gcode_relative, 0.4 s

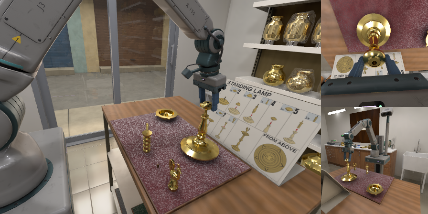R 649 -12 226, 22 0 -98, 2 100 0, 51. Camera 197 -387 447, 49 77 -40, 85 -52 6

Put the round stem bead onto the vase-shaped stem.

G91 G1 X0.4 Y0.2 Z-9.5 A0.0 B0.0 C0.0 S41.0
